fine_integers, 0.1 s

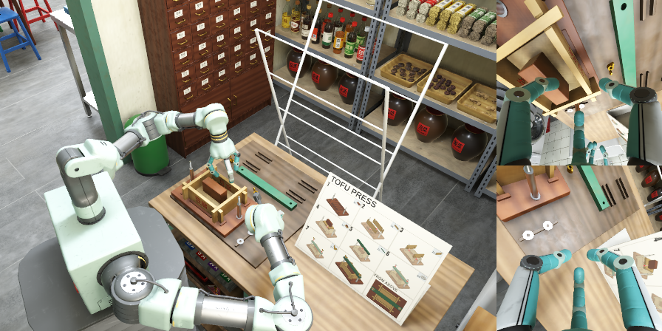R 520 -86 144, 42 36 -84, 72 -69 7, 29, tips 0 -22 146, 19 11 147, -19 11 147. L 515 208 142, 6 -23 -97, 95 31 -2, 69, tips 0 42 146, 37 -22 146, -37 -21 146. Base. Camera 17 -775 1243, 37 62 -69, 86 -51 1
52036,-8611,14387,-26176,-11546,-8204,2862,0,-2239,14637,1946,1109,14678,-1935,1076,14667,51523,20779,14168,17282,23911,-2310,6894,0,4233,14628,3686,-2165,14618,-3657,-2133,14639,0,0,0

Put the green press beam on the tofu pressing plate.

52034,-8652,14381,-26162,-11540,-8205,2855,0,-2242,14633,1975,1071,14622,-1926,1031,14648,58624,18845,12403,18020,24439,-1188,6965,0,4260,14632,3715,-2193,14622,-3697,-2144,14644,6,-5,-1
